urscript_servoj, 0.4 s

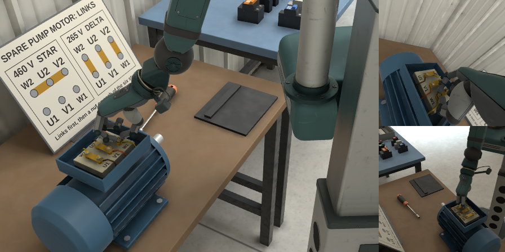R joints -90 43 119 -24 6, 40 542 204, -6 10 -99, 8 99 10, 0, tips 12 36 106, 24 54 108, 7 44 72. Torso joints 774. Base. Camera -720 336 868, 77 5 -64, 1 -100 -6
servoj([-1.5740, 0.7423, 2.0691, -0.4159, 0.1057])
rq_move(255)
set_thumb([0.012, 0.036, 0.106])
set_index([0.024, 0.054, 0.108])
set_middle([0.007, 0.044, 0.072])
set_torso([0.774])
set_base([0.000, 0.000, 0.0000])

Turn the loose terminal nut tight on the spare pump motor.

servoj([-1.5749, 0.7444, 2.0677, -0.4159, 0.1063])
set_thumb([0.019, 0.040, 0.103])
set_index([0.020, 0.052, 0.105])
set_base([0.000, 0.000, 0.0004])
